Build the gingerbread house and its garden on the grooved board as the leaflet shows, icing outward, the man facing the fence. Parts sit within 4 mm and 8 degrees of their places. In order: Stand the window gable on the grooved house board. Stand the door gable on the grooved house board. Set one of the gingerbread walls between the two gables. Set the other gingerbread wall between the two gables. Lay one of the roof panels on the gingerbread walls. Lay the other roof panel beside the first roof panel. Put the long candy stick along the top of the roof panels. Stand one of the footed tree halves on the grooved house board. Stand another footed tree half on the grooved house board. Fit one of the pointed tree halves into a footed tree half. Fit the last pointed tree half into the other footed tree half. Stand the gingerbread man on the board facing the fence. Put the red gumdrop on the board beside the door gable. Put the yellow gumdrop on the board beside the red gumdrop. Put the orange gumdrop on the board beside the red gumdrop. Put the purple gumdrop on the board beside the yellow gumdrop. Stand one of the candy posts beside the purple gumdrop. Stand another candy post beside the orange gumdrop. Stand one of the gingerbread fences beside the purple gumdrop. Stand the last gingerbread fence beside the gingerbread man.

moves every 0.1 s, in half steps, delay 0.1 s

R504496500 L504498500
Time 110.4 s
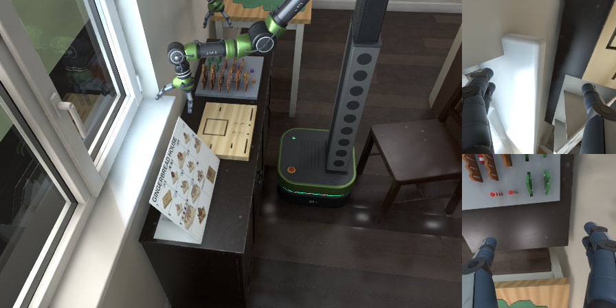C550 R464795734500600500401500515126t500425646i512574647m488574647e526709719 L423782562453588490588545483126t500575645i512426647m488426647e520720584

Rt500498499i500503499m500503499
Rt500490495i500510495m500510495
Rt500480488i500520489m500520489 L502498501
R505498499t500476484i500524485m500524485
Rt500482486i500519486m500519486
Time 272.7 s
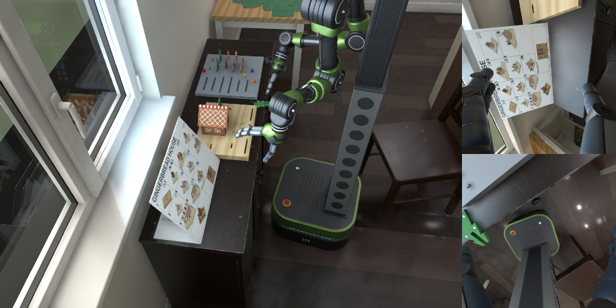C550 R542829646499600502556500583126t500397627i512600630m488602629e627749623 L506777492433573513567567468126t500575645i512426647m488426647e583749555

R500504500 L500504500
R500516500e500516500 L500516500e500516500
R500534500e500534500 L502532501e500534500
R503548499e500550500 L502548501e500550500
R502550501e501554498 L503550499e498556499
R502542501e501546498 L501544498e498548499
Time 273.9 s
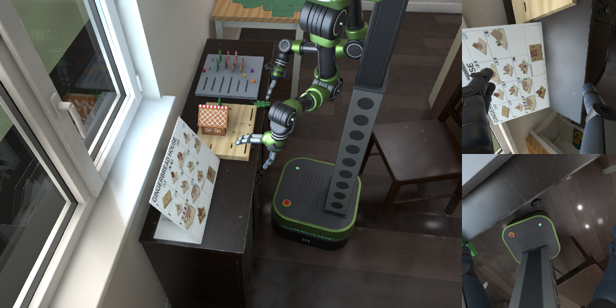C550 R542839646499600502556500583126t500397627i512600630m488602629e627759623 L506787492433573513567567468126t500575645i512426647m488426647e583759555

R506480534505492496500t500513509i500487508m500487508
R506476538514480492500i500487508m500487508
R506478526523466488500t500510507i500489508m500489508
R503484506532454484500t500512508i500488508m500488508
R499490490537448484500t500513508i500488507m500488507
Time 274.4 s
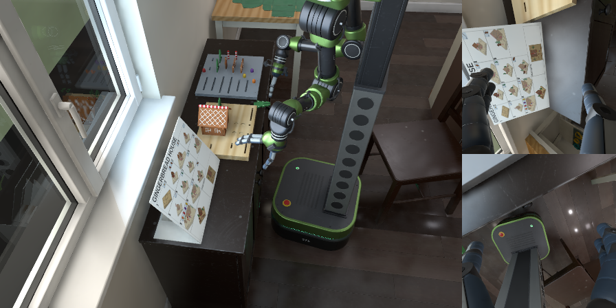C550 R543835652503599513542487590126t500414639i512583641m488584641e625760625 L506787492433573513567567468126t500575645i512426647m488426647e583759555

R498496476541444485500t500513507i500487505m500487506
R496502467544442488500t500512504i500488503m500488504
R499504462544440491500t500510502i500490502m500491502
R499506462544440496500t500513500i500487500m500487500
R500506461544440500500t500511500i500488500m500488500
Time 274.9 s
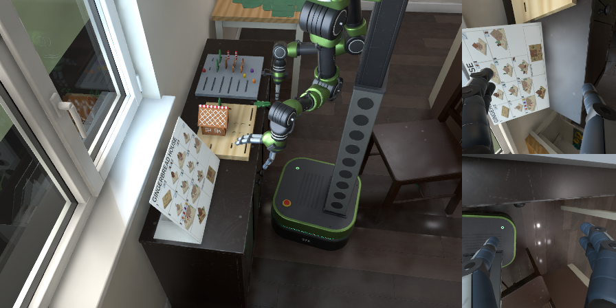C550 R542835647499590543502457590114t500433646i512564647m488565647e628760635 L506787492433573513567567468126t500575645i512426647m488426647e583759555

R499506462544440504500t500511500i500489500m500489500
R499506462543440509500t500511500i500488500m500488500
R500506463544440512500t500511500i500488500m500488500
R502506464542440515500t500511500i500488500m500489500
R502506464540440519500t500511500i500488500m500488500
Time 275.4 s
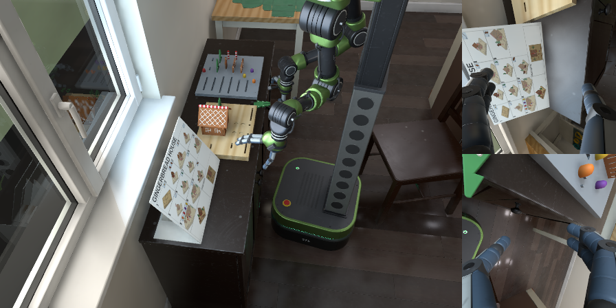C550 R542836640474574562473432569081t500449646i512547647m488548647e629759646 L506787492433573513567567468126t500575645i512426647m488426647e583759555

R502506464537440524500t500511500i500488500m500488500
R501508466535440527500t500511500i500488500m500488500
R501508466533440531500t500512500i500488500m500488500
R500508468532440532500t500512500i500488500m500488500
R502508469528440535500t500513500i500488500m500488500
